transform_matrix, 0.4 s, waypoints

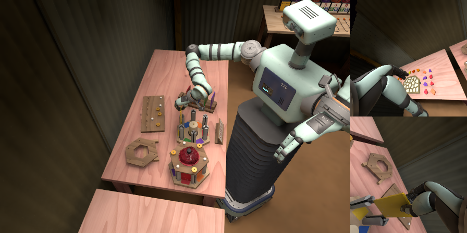R 427 -254 1106, -8 -27 -96, 89 -46 6, 0, tips 13 33 105, 20 45 105, 7 45 106. L 422 343 1529, 0 0 -100, -100 0 0, 81, tips 13 10 103, 18 -89 104, 3 -90 105. Base. Camera 791 481 1987, -27 -60 -76, -90 44 -3
right matrix: 0.458 0.886 -0.076 0.427 0.846 -0.461 -0.268 -0.254 -0.272 0.058 -0.960 1.106; gripper: 0.000; thumb: 0.013 0.033 0.105; index: 0.020 0.045 0.105; middle: 0.007 0.045 0.106
left matrix: 0.000 -1.000 0.002 0.422 -1.000 0.000 -0.001 0.343 0.001 -0.002 -1.000 1.529; gripper: 0.081; thumb: 0.013 0.010 0.103; index: 0.018 -0.089 0.104; middle: 0.003 -0.090 0.105
base: 0.000 0.000 0.000

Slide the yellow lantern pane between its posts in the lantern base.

right matrix: 0.456 0.886 -0.081 0.426 0.843 -0.459 -0.281 -0.254 -0.286 0.060 -0.956 1.099; gripper: 0.001; thumb: 0.014 0.047 0.100; index: 0.018 0.039 0.102; middle: 0.005 0.038 0.102
left matrix: 0.001 -1.000 0.003 0.422 -1.000 -0.001 0.000 0.343 0.000 -0.003 -1.000 1.529
